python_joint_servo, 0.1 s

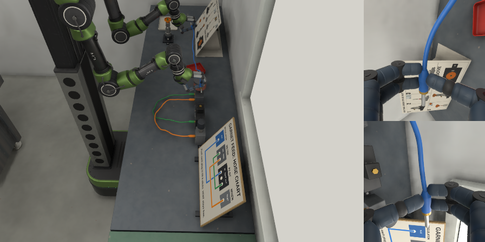R joints -4 2 121 -1 -110 -1, 557 -183 279, 80 6 -60, 60 7 80, 5, tips 0 -9 123, 12 12 130, -12 13 130. L joints 13 -2 124 -7 -110 -7, 520 344 278, 77 21 -61, -62 0 -78, 5, tips 0 11 123, 12 -11 130, -12 -12 131. Torso joints 796. Base. Camera 470 -1247 1236, -1 66 -75, 100 2 1
right.servo_j([-0.078, 0.029, 2.106, -0.016, -1.922, -0.016])
right.gripper.move(0.005)
right.move_thumb(0.000, -0.009, 0.123)
right.move_index(0.012, 0.012, 0.130)
right.move_middle(-0.012, 0.013, 0.130)
left.servo_j([0.223, -0.027, 2.166, -0.128, -1.928, -0.131])
left.gripper.move(0.005)
left.move_thumb(0.000, 0.011, 0.123)
left.move_index(0.012, -0.011, 0.130)
left.move_middle(-0.012, -0.012, 0.131)
torso.move(0.796)
base.move(0.000, 0.000, 0.000)

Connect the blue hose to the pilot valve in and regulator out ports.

right.servo_j([-0.078, 0.031, 2.104, -0.016, -1.922, -0.016])
right.gripper.move(0.000)
right.move_thumb(0.000, 0.005, 0.114)
right.move_index(0.012, -0.004, 0.120)
right.move_middle(-0.012, -0.003, 0.119)
left.servo_j([0.223, -0.024, 2.163, -0.127, -1.929, -0.130])
left.gripper.move(0.000)
left.move_thumb(0.000, -0.004, 0.114)
left.move_index(0.012, 0.005, 0.120)
left.move_middle(-0.012, 0.006, 0.120)
base.move(0.002, 0.000, 0.000)
